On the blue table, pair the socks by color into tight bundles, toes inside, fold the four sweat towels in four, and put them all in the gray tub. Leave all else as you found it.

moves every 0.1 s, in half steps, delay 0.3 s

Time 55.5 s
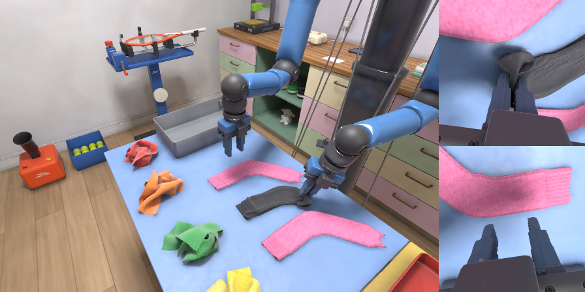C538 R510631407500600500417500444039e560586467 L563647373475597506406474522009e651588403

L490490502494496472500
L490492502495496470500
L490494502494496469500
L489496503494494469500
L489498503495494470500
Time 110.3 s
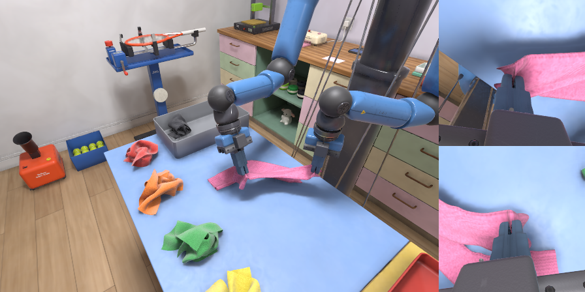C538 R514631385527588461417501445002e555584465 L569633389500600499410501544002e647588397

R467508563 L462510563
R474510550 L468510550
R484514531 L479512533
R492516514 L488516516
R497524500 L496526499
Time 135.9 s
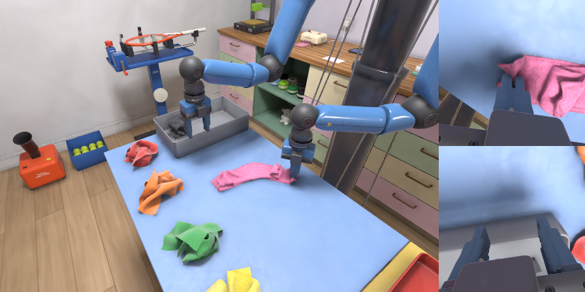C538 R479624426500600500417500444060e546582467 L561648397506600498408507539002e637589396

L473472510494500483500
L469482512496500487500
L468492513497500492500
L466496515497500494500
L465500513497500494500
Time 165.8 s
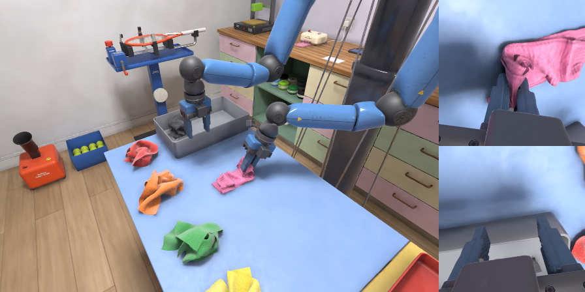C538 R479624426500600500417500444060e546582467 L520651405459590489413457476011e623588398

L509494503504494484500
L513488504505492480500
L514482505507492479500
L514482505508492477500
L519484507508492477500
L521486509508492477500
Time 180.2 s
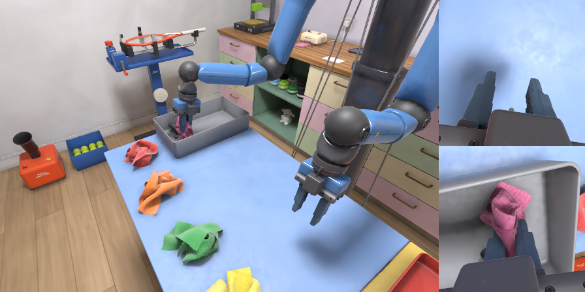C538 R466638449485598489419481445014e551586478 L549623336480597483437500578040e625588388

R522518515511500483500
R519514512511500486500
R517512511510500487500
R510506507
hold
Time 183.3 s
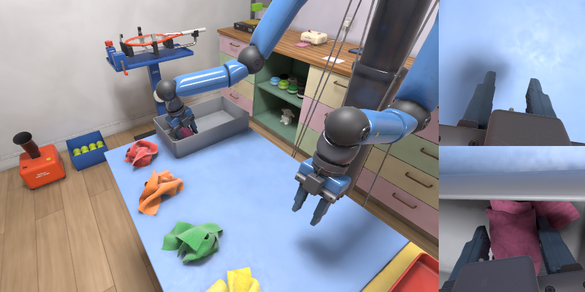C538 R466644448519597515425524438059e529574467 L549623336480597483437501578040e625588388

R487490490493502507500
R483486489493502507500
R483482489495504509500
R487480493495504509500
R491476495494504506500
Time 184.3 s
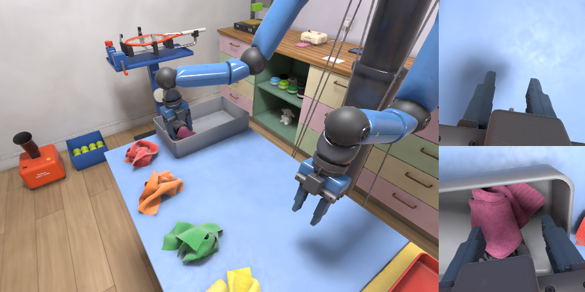C538 R460635444506600505419508441070e531576469 L549623336480597483437501578040e625588388

R500502500500500500500
hold
hold
hold
hold
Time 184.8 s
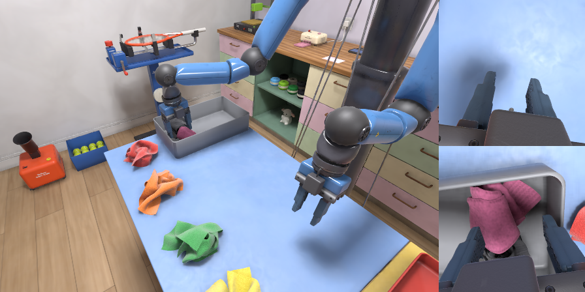C538 R459635444506600504419507442073e531576469 L549623336480597483437501578040e625588388

R511494508494500506484
R524490518490500513469
R534488522489500517500
R540488525486498520482
R544494529483498520500
R547504532483498520482
R552518533483496523500
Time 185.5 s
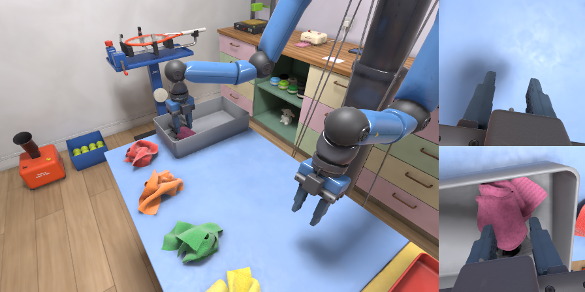C538 R466632449493600495419492441028e546584476 L549623336480597483437501578040e625588388

R550530532482496524494
R534536522486496520500
R516540510490498513495
R504548501492500509500
R499550499496500507500
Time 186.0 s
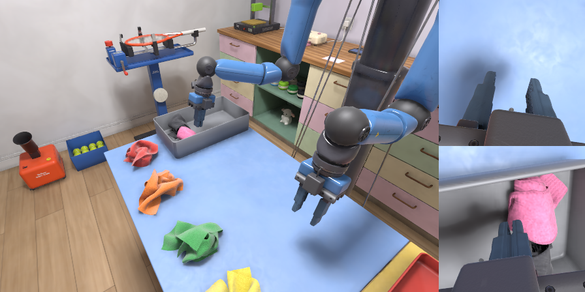C538 R479638457474594479426466442003e572589485 L549623336480597483437500578040e625588388

R500542500499500504500
R500528500497500503500
R494514497
R489504492
R480500486
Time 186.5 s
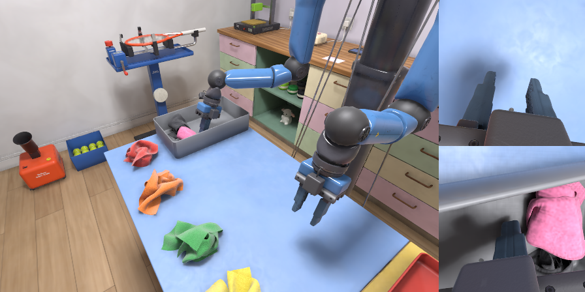C538 R479649457468591475428459444000e576589485 L549623336480597483437501578040e625588388

R474500484
R473500482
R476498485
R478496485503500497500
R481494485504502496500
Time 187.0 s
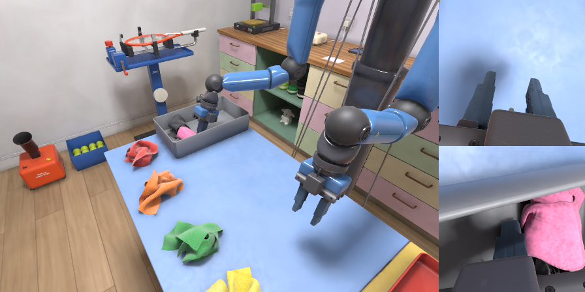C538 R473650453468591475428459444000e570589484 L549623336480597483437501578040e625588388

R478490485504502493500
R479490488507502490500
R480490486508502489500
R483492489510502487500
R484488490511502486500
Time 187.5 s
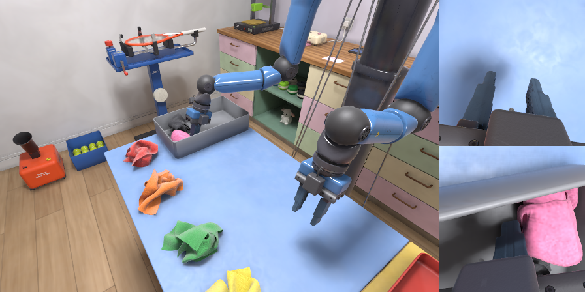C538 R467648449473594479425466443000e560588481 L549623336480597483437501578040e625588388

R486486489512502484500
R487488490511502486500
R489492495508500489500
R494496497504500493500
hold
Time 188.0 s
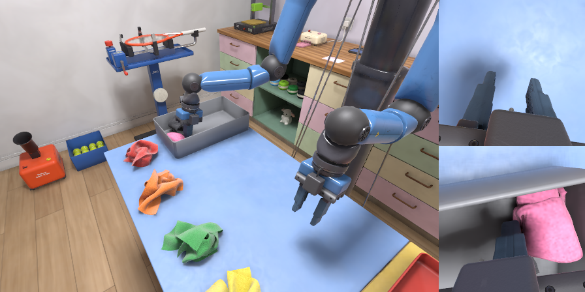C538 R463646446485598489421481442000e548584476 L549623336480597483437501578040e625588388

hold
R500498500500500500500
hold
R503498503
R513496510499500504500
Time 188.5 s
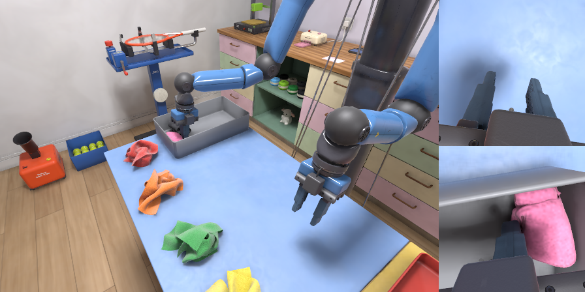C538 R462645446489599491420486442000e545583475 L549623336480597483437501578040e625588388

R520494517496500507500
R524492521496500507500
R527492529495500509500
R531496543492500511500
R528498555492500511500
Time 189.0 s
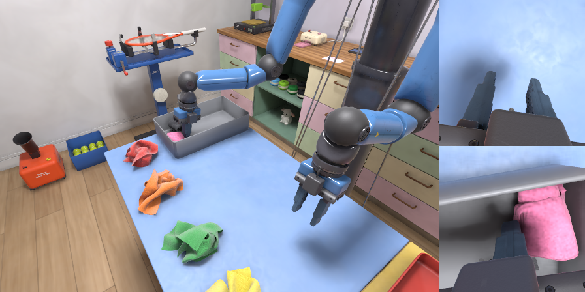C538 R466644449485598489421482442000e551586478 L549623336480597483437501578040e625588388

R522498566490500513500
R513500568490500513500
R498506562492500511500
R485514555495500509500
R477526553496500507500
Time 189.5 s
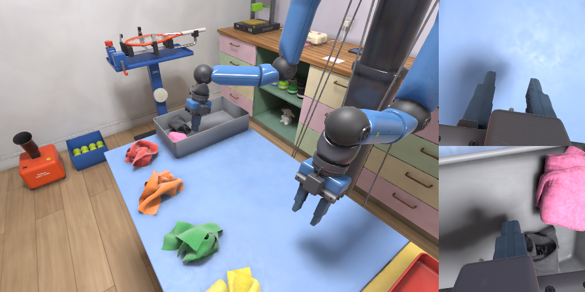C538 R472643463475595482423469444000e567589484 L549623336480597483437500578040e625588388

R475530546496500507500
R482522533
R488512516
R486506500
R481502490
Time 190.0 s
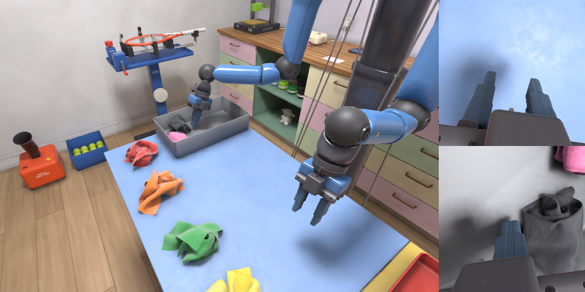C538 R467649477468592476426460446000e566589486 L549623336480597483437500578040e625588388

R477500483
R474500481
R471500484
R474500484
R477496483
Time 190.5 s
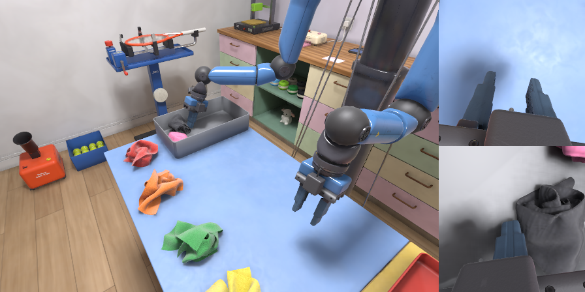C538 R461650475468592477426460446000e560588486 L549623336480597483437500578040e625588388

R478494485501502496500
R478492485505500491500
R478490485507500490500
R480490486508500489500
R483488489510500487500
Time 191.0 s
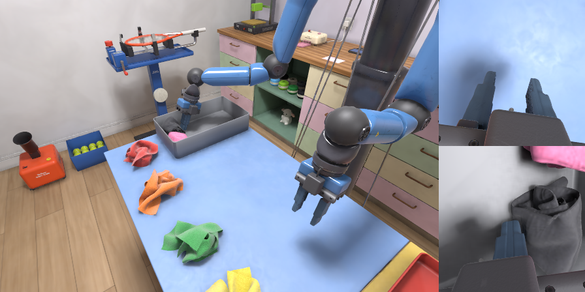C538 R455649471470593479425464445000e552586485 L549623336480597483437501578040e625588388

R484486490511500486500
R486486492512500484500
R489488492512500484500
R491492495510500487500
R496496499
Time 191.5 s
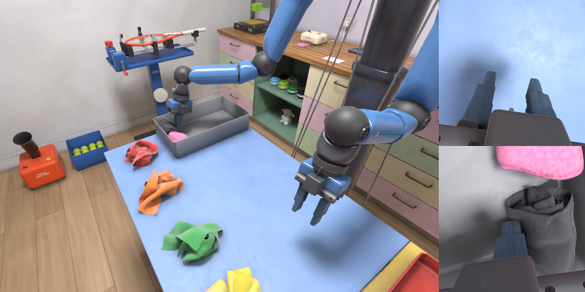C538 R450646468483598488421479443000e539582482 L549623336480597483437501578040e625588389

hold
hold
hold
R513496507
R526490514499500499510
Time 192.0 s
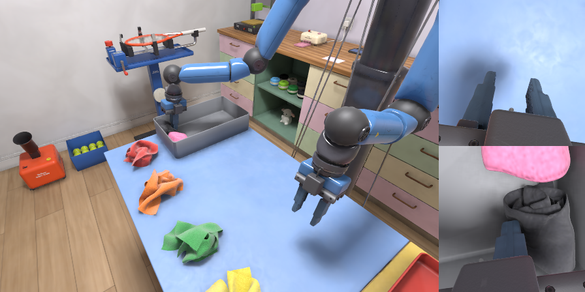C538 R449645467489599492420486442000e535579481 L549623336480597483437501578040e625588388

R529486514499500499508
R526480511500502500526
R521462501501502499500
R517446491501504496540
R514444486503506494540
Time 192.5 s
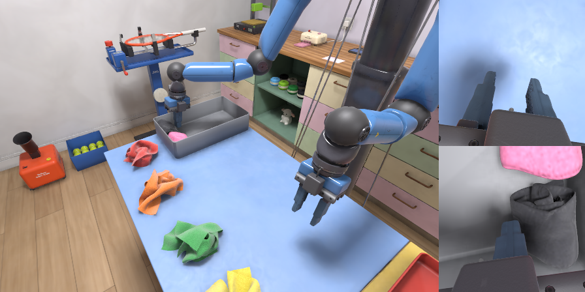C538 R454643469489599492420486442000e541582482 L549623336480597483437501578040e625588388

R510448484504504496540
R501454479504504496540
R494460475501504496540
R490466476501504496537
R491474480
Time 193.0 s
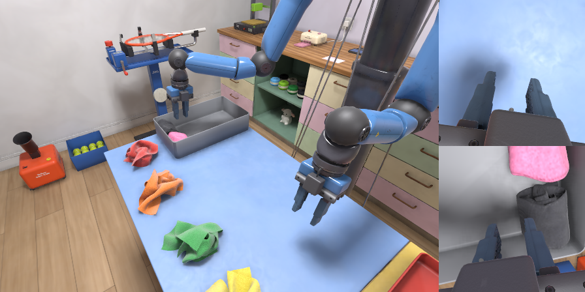C538 R457628466492600495417491446053e540582480 L549623336480597483437501578040e625588388

R494486489501502499500
R499496496
hold
hold
R514496480497504497494 L497498494499502501500
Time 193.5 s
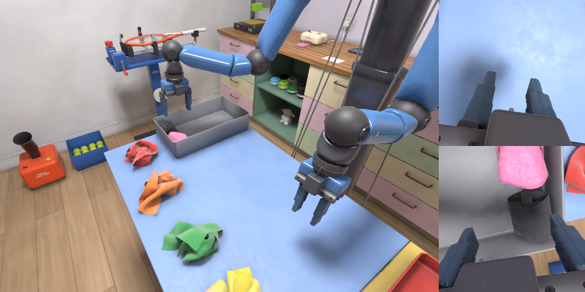C538 R456622461494600497415493447090e536580478 L549623336480597483437501578040e625588388

R527494457494510494488 L493498487499506501500
R537494441493512496500 L491498480500508503500
R541492431491514495482 L491498478499508504497
R547490423491516492500 L491498478497508503500
R549490420491518492495 L490498479497510503500
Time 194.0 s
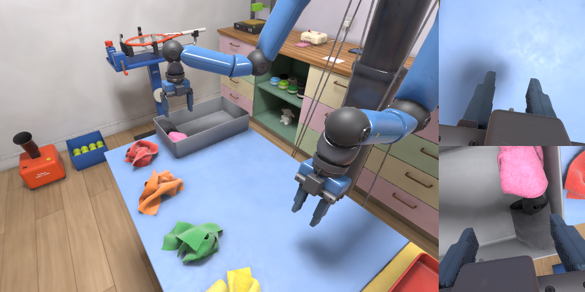C538 R461621453496600493412494453079e538581476 L547623334478596484440500580040e623588387

R552492417491518492500 L487498476497510506500
R552492414490518490494 L487496473497510506500
R551494413489520492500 L490496473497510506500
R549494414489520492495 L490498473499510504500
R551496416489520495500 L491498472497508503500
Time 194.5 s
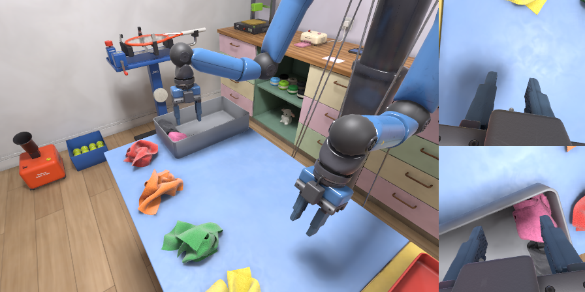C538 R473619433502599486406497467061e543582471 L545622328473595483447500585037e621587384

R549498417486520497496 L488498472496508504497
R546500414484522499500 L488498472497510506500
R546498411486522500496 L491496469499510504496
R546500409486522500500 L491498469499510504500
R546500406484524502495 L491498466499510504497
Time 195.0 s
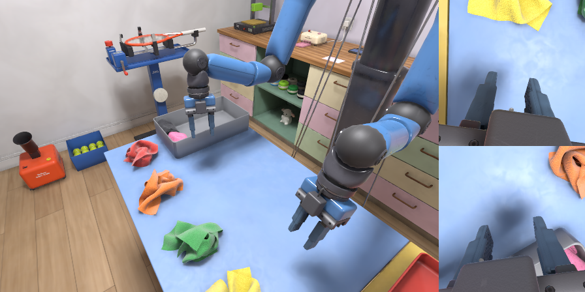C538 R488618406502596473401499489052e550584467 L541622319467593484456500590037e618586380

R546498406484524502500 L489498468499510504500
R543498406483524500496 L491498466497510506500
R541498406483524500500 L489498468497510506500
R538498409486524500496 L489498468497510503500
R535498412486522500500 L489498468497510503500
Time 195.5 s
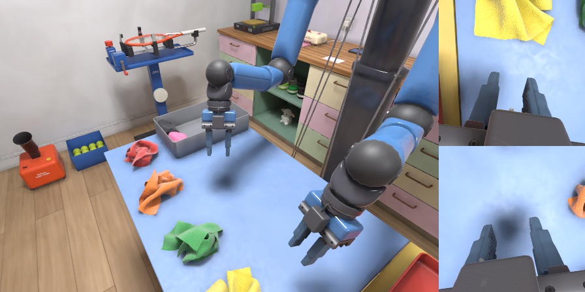C538 R500618383494592462400498510039e556584462 L539621311462592486464499593031e615584374

R532500412486520500500 L489500468499508504497
R528500410487520502500 L487500468499508504500
R522502408489522506496 L487500468500510503500
R515504406489522506500 L487500468500510503500
R511508405490520504500 L485500466499508501500
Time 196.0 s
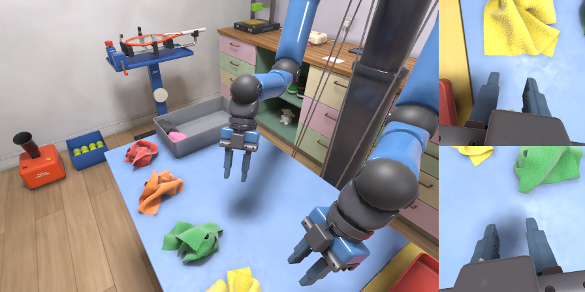C538 R511618355484586452406500533035e558581453 L535621300457590488474500596028e611581367

R507508407490520504500 L485500469499508501500
R504508412490518504496 L487502471500508503500
R503508428493516504500 L490502473500506503500
R500506445494512503500 L491498480499504501500
R501502470 L497498492499504501500
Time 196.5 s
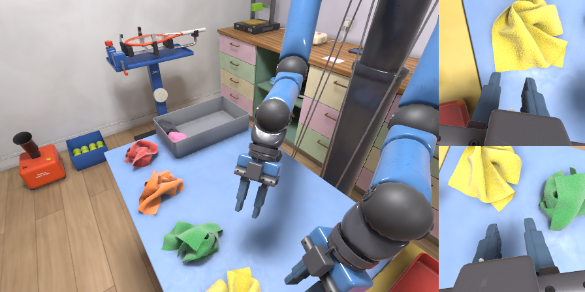C538 R514620331471581449413500550027e558572435 L532622292455589492482500598028e607576359

hold
R499498501 L500500503
hold
hold
R500508500e500508500 L500508500e500510500
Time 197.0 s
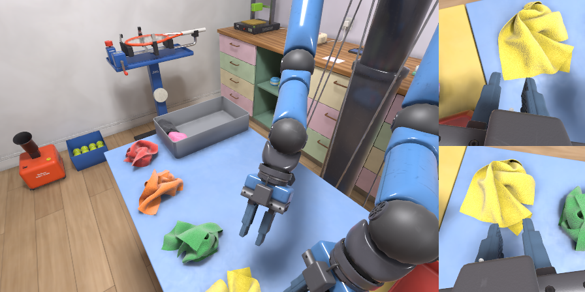C538 R515621321466579448417501555027e558566427 L530622289453588493485500599028e606575356

R500524500e500524500 L500524500e500524500
R500538500e500536500 L500538500e500536500
R500548500e501540499 L500546500e500540500
R500548500e501540499 L500548500e500542500
R501544501e500540500 L500544500e500542500
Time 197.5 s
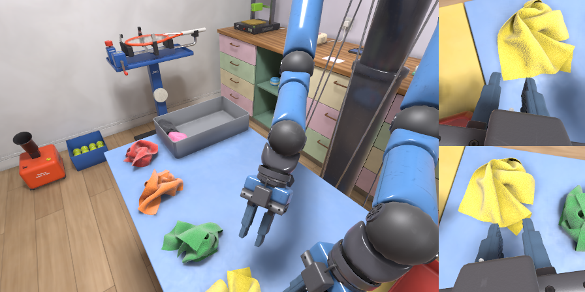C538 R515625321466579448417501555027e558571427 L530626289453588493485500599028e606579357

R501540501e500540500 L501540501e500540500
R500536500e500538500 L501536501e500540500
R500534500e500540500 L500536500e500540500
R500532500e501542501 L500532500e500540500
R501522501e501536501 L500520500e500534500
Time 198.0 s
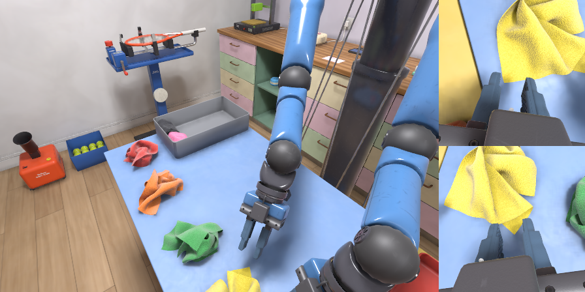C538 R515639321466579448417501555027e558582427 L530640289453588493485500599028e606591357

hold
hold
hold
hold
hold
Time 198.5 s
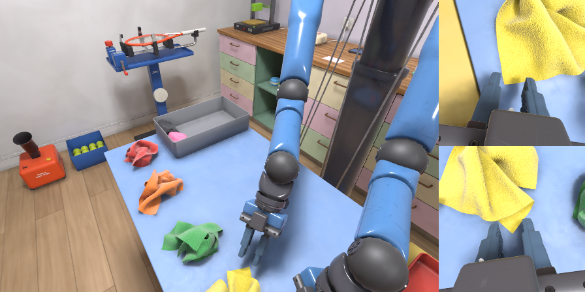C538 R515643321466579448417501555027e558589428 L530644289453588493485500599028e606597356

R497504497 L496504501
R494508494500502500500 L493508502
R494510492 L489510500
R496510490 L487510502
R496510490501500501500 L486510503500498500500
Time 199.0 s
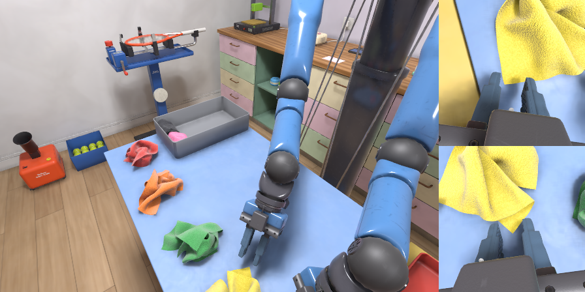C538 R515644321466579448417501556027e558588427 L529645289453588493485500599028e605597356

R494512492 L487510502
R496510490 L487510502
R496510490 L487510502
R494508492 L490508502
R496508496 L492506500
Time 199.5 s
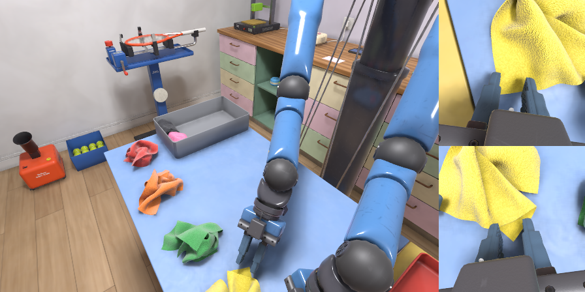C538 R513647318465579449417500556027e556583422 L526648289454588493484500599028e603596356

L494504500
R500500500
hold
hold
R500500500 L499502501
